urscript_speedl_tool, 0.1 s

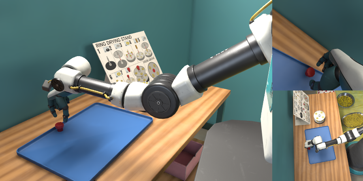R -282 437 780, 0 100 -1, -81 1 59, 27, tips 15 18 124, 15 76 125, 6 44 74, -10 40 66, -22 39 60. Base. Camera 502, 0 39 92, 100 0 0

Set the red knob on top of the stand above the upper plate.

speedl(in_tool([0.000, 0.000, 0.000, 0.00, 0.00, 0.00]), a=5)
rq_move(184)
set_thumb([0.000, 0.000, 0.000])
set_index([0.000, 0.000, 0.000])
set_middle([0.000, 0.000, 0.000])
set_ring([0.000, 0.000, 0.000])
set_little([0.000, 0.000, 0.000])
set_base([0.000, 0.000, 0.00])
